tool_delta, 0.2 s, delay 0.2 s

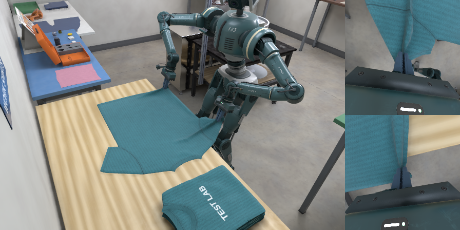R -32 913 1486, -26 96 -14, -49 0 87, 3. L 283 907 1142, -27 95 -14, -49 -1 87, 3. Base. Camera 1751, 1 61 79, 100 -2 0

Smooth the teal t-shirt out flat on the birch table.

R509499490500486500498 L521500471500488500497 B500500500
